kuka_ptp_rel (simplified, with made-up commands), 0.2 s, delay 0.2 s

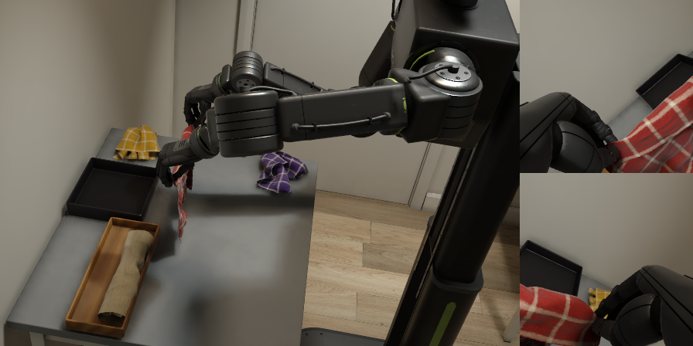R joints 10 -3 -17 106 -22 -81 34, 524 -124 237, 8 1 -100, 94 -33 7, 0, tips 14 38 103, 18 48 106, 4 45 104, -10 41 102, -23 43 92. L joints 89 27 -126 105 28 -59 112, 523 78 238, 7 -3 -100, -100 0 -7, 0, tips 13 -39 102, 17 -49 105, 3 -46 104, -11 -43 102, -23 -46 92. Torso joints 922. Base. Camera 286 1093 1111, 5 -78 -63, -98 -15 11

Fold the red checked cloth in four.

R: PTP_REL {A1 -1.09, A2 2.47, A3 -2.55, A4 -1.79, A5 -0.63, A6 2.10, A7 4.73}
L: PTP_REL {A1 -2.97, A2 -0.40, A3 -0.57, A4 -1.16, A5 -4.14, A6 -0.12, A7 2.33}
